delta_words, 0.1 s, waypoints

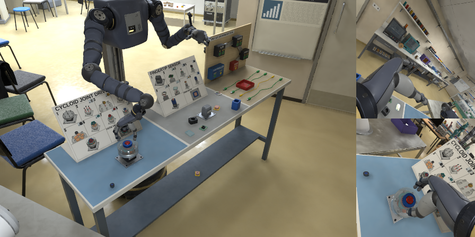R -246 830 1065, 0 100 -8, -100 1 3, 61, tips 15 9 125, 24 85 125, 6 85 126, -10 40 66, -21 39 59. L 115 498 1578, -29 7 -95, -95 6 29, 96, tips 15 12 123, 21 -106 124, 4 -106 125, -13 -107 122, -28 -104 102. Base. Camera 963, 1 56 83, 100 -1 0

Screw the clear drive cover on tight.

R left 5 up 23 away 12 tipnear 9 ccw 23 tipright 1 open 6t500496500i500504500m500504500r500500500l500500500 L left 1 B500500500
